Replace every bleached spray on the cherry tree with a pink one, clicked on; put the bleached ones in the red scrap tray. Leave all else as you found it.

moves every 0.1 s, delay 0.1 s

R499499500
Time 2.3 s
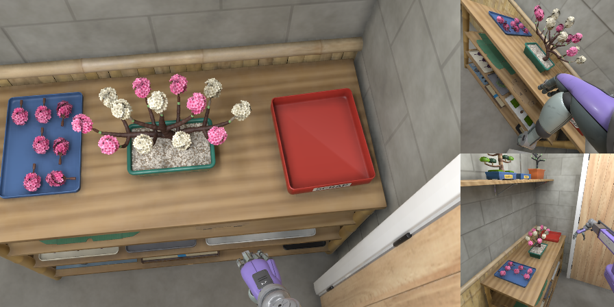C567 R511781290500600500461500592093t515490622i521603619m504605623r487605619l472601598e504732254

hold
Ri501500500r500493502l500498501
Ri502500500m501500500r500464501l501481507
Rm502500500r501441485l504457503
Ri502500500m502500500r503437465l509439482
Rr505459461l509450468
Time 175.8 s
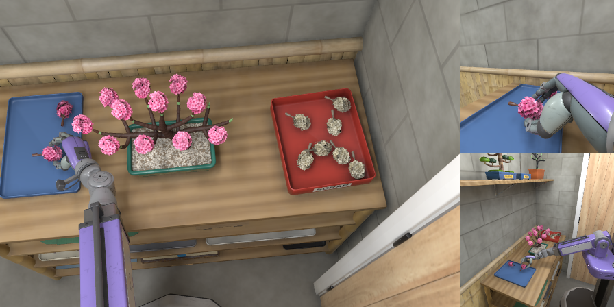C567 R374813386427566518491464593040t515516622i524571623m506573623r492528567l483530558e422782330

hold
R494489498501499500500r500501498
R487478497502497499500
R480462496505495497500
R478450496507494496500r500501497
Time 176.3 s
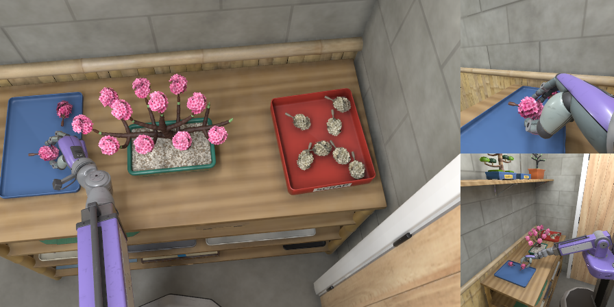C567 R371807385427566517488463592040t515516622i524571623m506573623r492528565l483531557e419775330

R479438498509492495500
R485432501512491493500
R494429508514491490500
R504430514516491486500
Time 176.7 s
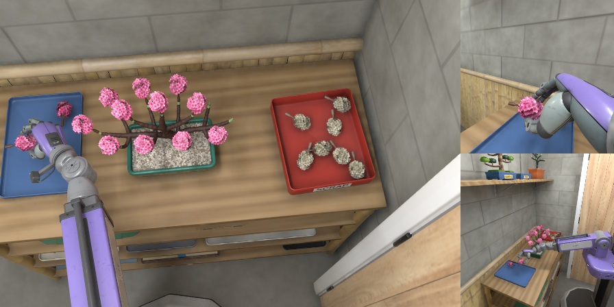C567 R363783385432571519474452584040t515516622i524571623m506573623r492529564l483531557e416755332

R517435523516493481500
R528443529515496478500
R539451534512499477500
R544460536510502477500
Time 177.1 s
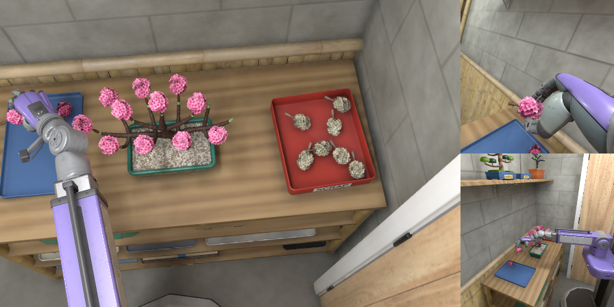C567 R370761393448580528456446572040t515516622i524571623m506573623r492529564l483531557e418737338

R549466537508505477500
R553470536506507477500
R555473534503508478500
R557475531501509479500
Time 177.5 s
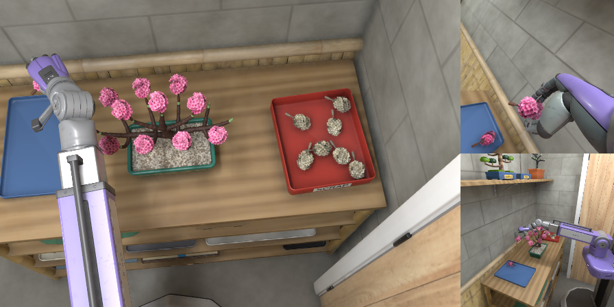C567 R392746410480590540443457569040t515516622i524571623m506573623r492529564l483531557e427716350

R559477529500510480500
R561478527499512481500
R562480525497513481500
R563481522496514482500
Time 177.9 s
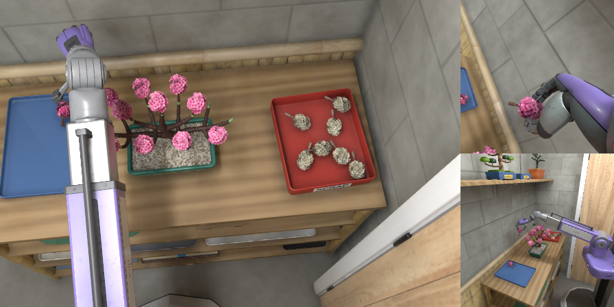C567 R417737421510591539444473578040t515516622i524571623m506573623r492529564l483531557e434703359

R565483518494515483500
R567485515493516484500
R567488511491517484500
R569491507489519485500
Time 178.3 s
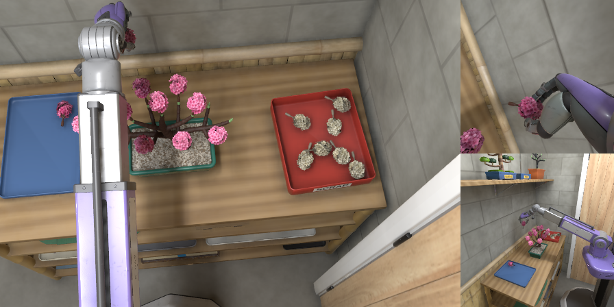C567 R444730428538589526457492590040t515516622i524571623m506573623r492529564l483531557e442694369

R569497502487522486500
R568506496485524488500
R562520488483525490500
R554534481481525493500
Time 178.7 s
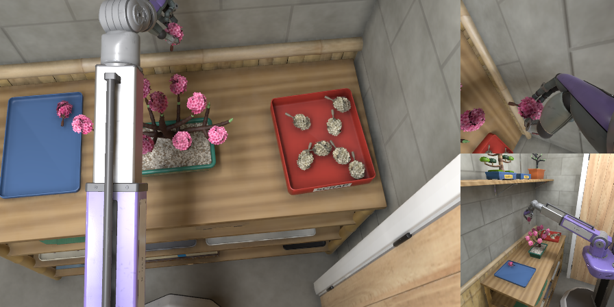C567 R472730427556583496486514598040t515516622i524571623m506572623r492529564l483531557e451691380

R538548476482522496500
R521556476485517498500
R508554479490511499500
R503545484
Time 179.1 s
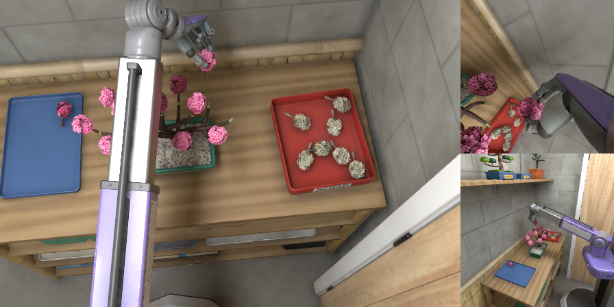C567 R485745418555576466512534593040t515516622i524571623m506573623r492529564l483531557e456702385

R502530491
R504517496499500500500
R503508498
Rt500521495m500488497
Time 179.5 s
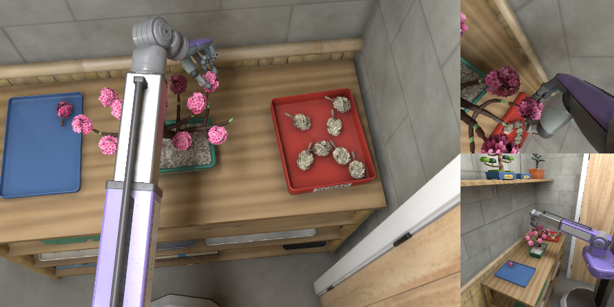C567 R487759414554574459516538591040t515516622i524571623m506573623r492529564l483531557e457714385

hold
hold
hold
hold
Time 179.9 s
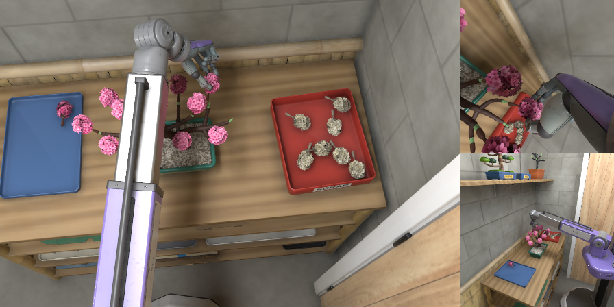C567 R487759414554574459516538591040t514517622i524571623m507573624r492529564l483531557e457714384

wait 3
R501502500
R502505500
R503506500
R503504500
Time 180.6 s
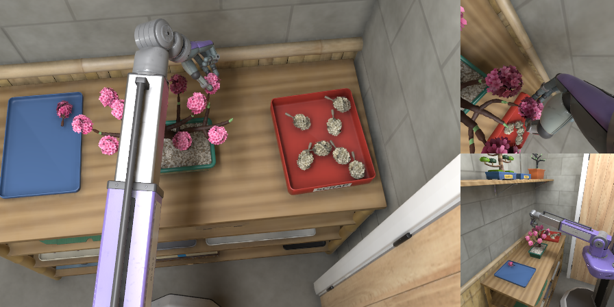C567 R487761414554574459516538591040t514517622i524571623m507573624r492529564l483531557e457715385

R503503499
R503503499
R503503499t502521495
R502503499
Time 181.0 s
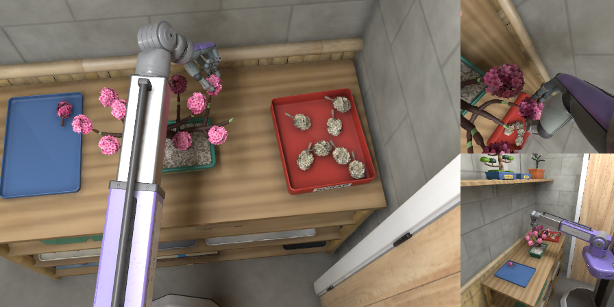C567 R488762414554574459516538591040t514517622i524571623m507573624r492529564l483531557e458717385

hold
R499501498
R498501498
R498501497
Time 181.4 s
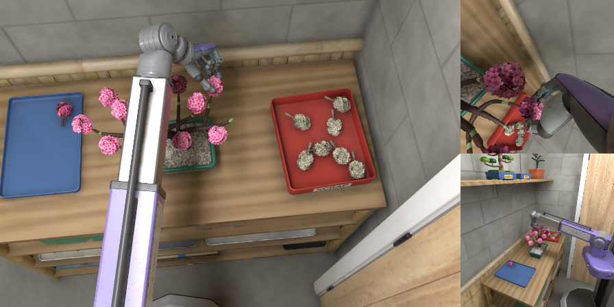C567 R488763414554574459516538591040t514517622i524571623m507573624r492529564l483531557e458717384

hold
hold
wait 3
R499501498t504533489i498483496m499482493r499500499l501500502
R499503498t506546480i497476493m498474489
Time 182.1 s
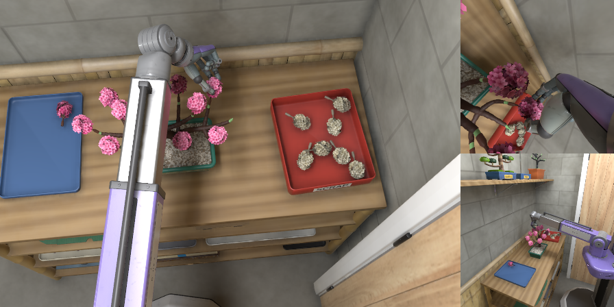C567 R488764413554574459516538591040t515517622i524571623m507573624r492529564l483531557e458718384

R498505497i497475493l501500501
R499506497t506547479i497475493m499474489
R499507497
R499509496i497474492m501473489r500500498
